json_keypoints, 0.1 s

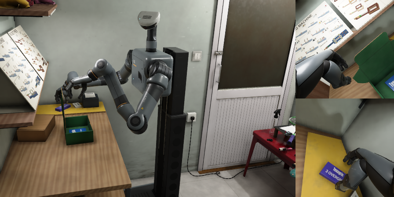R 542 -523 78, 0 0 -100, 68 -74 0, 69, tips 17 4 124, 27 89 125, 6 90 125, -16 90 121. L 501 66 313, 25 -6 -97, -96 14 -25, 28, tips 17 -24 124, 26 -69 125, 6 -69 125, -15 -69 121. Base. Camera 639 1490 807, -34 -88 -34, -94 35 4
{"right": {"points": [541.8, -522.9, 197.5, 511.8, -490.2, 77.5, 572.1, -555.6, 77.6], "thumb": [17.0, 4.2, 123.8], "index": [27.4, 89.2, 124.6], "middle": [5.6, 90.2, 124.6], "ring": [-16.5, 90.1, 120.9]}, "left": {"points": [471.5, 72.5, 429.4, 478.2, 69.2, 307.2, 524.6, 62.4, 319.5], "thumb": [17.0, -24.2, 123.6], "index": [25.5, -68.9, 124.6], "middle": [5.6, -69.5, 124.6], "ring": [-14.6, -69.0, 120.8]}, "base": [0.0, 0.0, 0.000]}

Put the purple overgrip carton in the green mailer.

{"right": {"points": [540.4, -519.5, 171.8, 510.7, -487.0, 51.7, 570.8, -552.2, 51.9], "thumb": [17.1, 4.3, 123.8], "index": [27.3, 87.8, 124.6], "middle": [5.6, 88.7, 124.6], "ring": [-16.7, 88.4, 120.9]}, "left": {"points": [471.9, 72.4, 429.2, 478.8, 69.1, 307.1, 524.8, 62.3, 319.3], "thumb": [16.5, -24.7, 124.1], "index": [25.3, -68.7, 124.7], "middle": [5.6, -68.8, 124.1], "ring": [-15.0, -68.9, 120.9]}}
